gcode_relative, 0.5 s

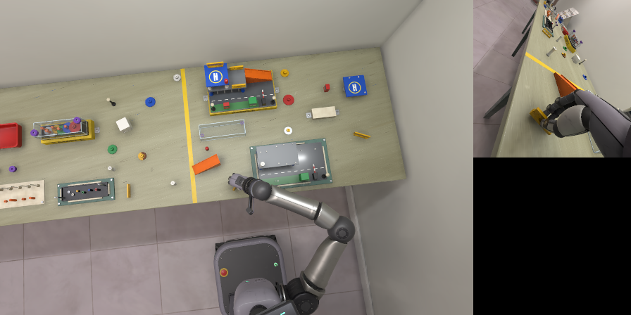R 504 10 32, 0 0 -100, 60 80 0, 2, tips 13 33 104, 20 47 105, 5 47 105, -9 34 53. Base. Camera 405 18 1319, 16 -2 -99, -15 -99 0

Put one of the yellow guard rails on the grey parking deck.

G91 G1 X17.2 Y-30.1 Z96.5 A0.1 B0.0 C-7.3 S0.0
M100 (index) 0.0 -1.3 -0.3
M100 (middle) 0.1 -1.3 -0.8
M100 (ring) 0.0 0.5 -2.8
